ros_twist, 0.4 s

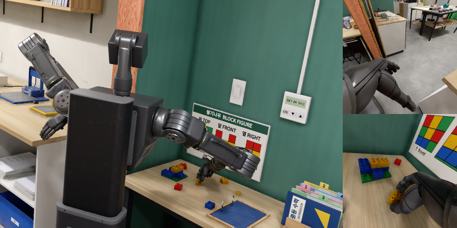R 545 -233 27, -12 36 -92, 95 32 0, 36, tips 13 14 104, 20 63 105, 5 63 105, -8 34 56, -18 33 50. L 290 415 196, 42 40 -82, 85 -48 21, 81, tips 13 10 103, 18 -89 104, 3 -89 105, -11 -90 102, -24 -88 86. Base. Camera -1241 -542 790, 93 26 -25, 29 -95 12

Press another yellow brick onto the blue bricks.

right_twist: {linear: {x: 0.000, y: 0.001, z: -0.009}, angular: {x: 0.00, y: 0.00, z: -0.02}}
right_gripper: {position: 0.025}
right_thumb: {thumb_x: 0.000, thumb_y: 0.005, thumb_z: 0.000}
right_index: {index_x: 0.000, index_y: -0.012, index_z: 0.000}
right_middle: {middle_x: 0.000, middle_y: -0.008, middle_z: 0.000}
right_ring: {ring_x: 0.000, ring_y: 0.000, ring_z: 0.000}
right_little: {little_x: 0.000, little_y: 0.000, little_z: 0.000}
left_twist: {linear: {x: 0.000, y: 0.000, z: 0.000}, angular: {x: 0.00, y: 0.00, z: 0.00}}
left_gripper: {position: 0.081}
left_thumb: {thumb_x: 0.000, thumb_y: 0.000, thumb_z: 0.000}
left_index: {index_x: 0.000, index_y: 0.000, index_z: 0.000}
left_middle: {middle_x: 0.000, middle_y: 0.000, middle_z: 0.000}
left_ring: {ring_x: 0.000, ring_y: 0.000, ring_z: 0.000}
left_little: {little_x: 0.000, little_y: 0.000, little_z: 0.000}
cmd_vel: {linear: {x: 0.000, y: 0.000}, angular: {z: 0.000}}
